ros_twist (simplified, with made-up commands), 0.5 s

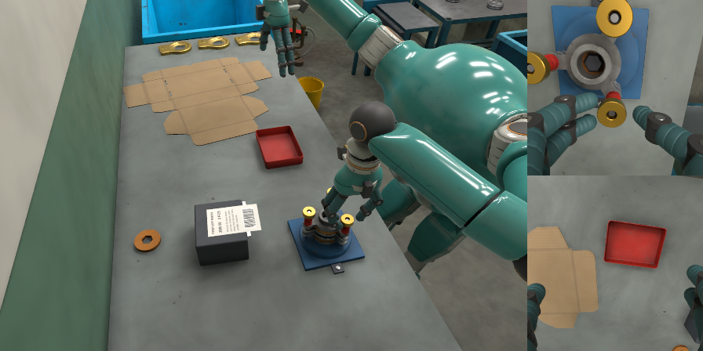R 400 -259 272, 0 0 -100, 0 100 0, 126, tips 0 -75 146, 12 74 147, -12 74 147. L 427 170 121, 1 0 -100, -98 19 -1, 32, tips 0 25 145, 12 -24 146, -12 -25 147. Base. Camera 772 549 715, -27 -66 -70, -92 40 -1

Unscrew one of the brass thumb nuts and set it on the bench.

right_twist: {linear: {x: 0.000, y: 0.000, z: 0.000}, angular: {x: 0.00, y: 0.00, z: 0.00}}
right_gripper: {position: 0.126}
right_thumb: {thumb_x: 0.000, thumb_y: 0.000, thumb_z: 0.000}
right_index: {index_x: 0.000, index_y: 0.000, index_z: 0.000}
right_middle: {middle_x: 0.000, middle_y: 0.000, middle_z: 0.000}
left_twist: {linear: {x: 0.001, y: 0.002, z: 0.000}, angular: {x: 0.02, y: 0.00, z: -1.15}}
left_gripper: {position: 0.017}
left_thumb: {thumb_x: 0.000, thumb_y: -0.011, thumb_z: 0.000}
left_index: {index_x: 0.000, index_y: 0.012, index_z: 0.000}
left_middle: {middle_x: 0.000, middle_y: 0.012, middle_z: 0.000}
cmd_vel: {linear: {x: 0.000, y: 0.000}, angular: {z: 0.000}}
